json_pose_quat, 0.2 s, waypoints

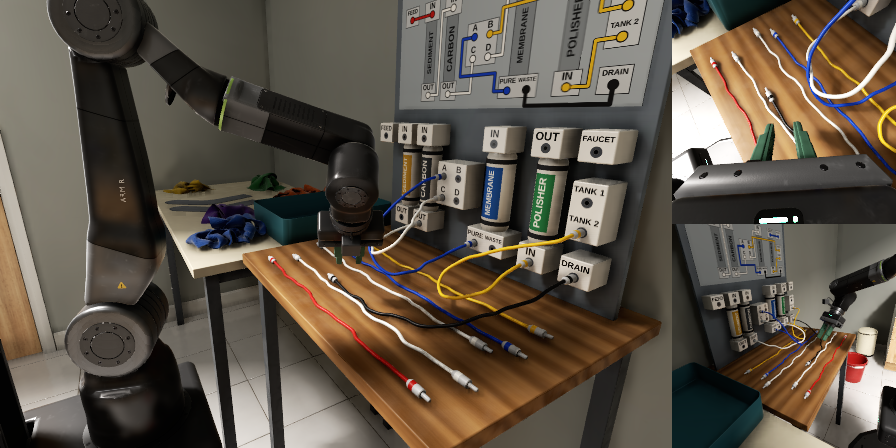R 453 -45 900, 30 54 -78, 87 -49 0, 26. Base. Camera 93 -628 1171, 47 83 -29, 87 -50 -1
{"arm": {"position": [0.453, -0.045, 0.900], "rotation": [0.166, -0.816, -0.477, -0.283], "gripper": 0.026}, "base": [0.000, 0.000, 0.000]}

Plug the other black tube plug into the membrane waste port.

{"arm": {"position": [0.461, -0.006, 0.889], "rotation": [0.193, -0.774, -0.537, -0.273]}}
